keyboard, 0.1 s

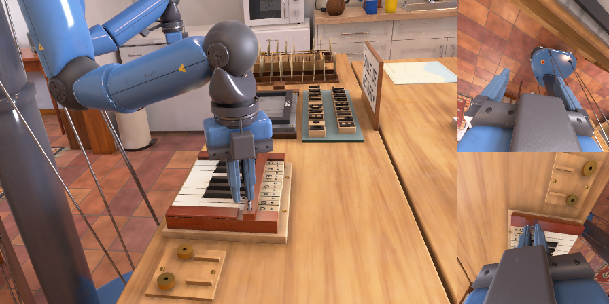R -6 323 529, 0 100 0, -99 0 -16, 11. L -186 284 1236, 0 100 0, 17 0 -99, 94. Base. Camera 1294, -4 43 90, 100 9 0

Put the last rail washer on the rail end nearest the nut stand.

R> d2 f3 w3 q1 x3
